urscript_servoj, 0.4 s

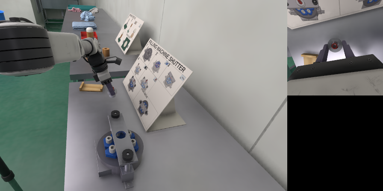R joints -4 102 -106 101 -101 68 79, 613 444 70, 29 17 -94, 51 -86 0, 45. Torso joints 686. Base. Camera 858 -195 503, -11 82 -56, 98 19 8
servoj([-0.0784, 1.7853, -1.8454, 1.7713, -1.7652, 1.1788, 1.3805])
rq_move(151)
set_torso([0.686])
set_base([0.000, 0.000, 0.0000])

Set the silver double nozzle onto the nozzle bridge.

servoj([0.1526, 1.8654, -1.7347, 1.8751, -1.6360, 1.1667, 1.0800])
rq_move(174)
set_base([0.000, 0.000, -0.0001])
